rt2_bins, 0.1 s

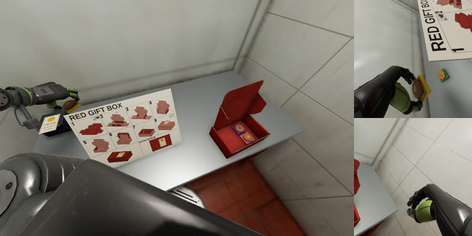R 445 -402 1150, 41 -11 -91, 87 -24 42, 3, tips 15 38 125, 24 56 126, 6 55 126, -10 40 66, -21 39 59. L 268 616 1028, 25 48 -84, -93 35 -8, 53, tips 15 -11 125, 24 -79 125, 6 -79 125, -11 -43 56, -22 -42 51. Base. Head 21 53. Camera 89 27 1406, 57 21 -80, 35 -94 0

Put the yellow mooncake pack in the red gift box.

0 128 128 128 128 128 128 248 128 128 128 128 128 128 128 128 128 128 128 128 128 128 128 139 117 140 130 129 126 153 128 128 128 128 128 128 128 128 128 128 128 128 128 128 128 128 128 128 128 128
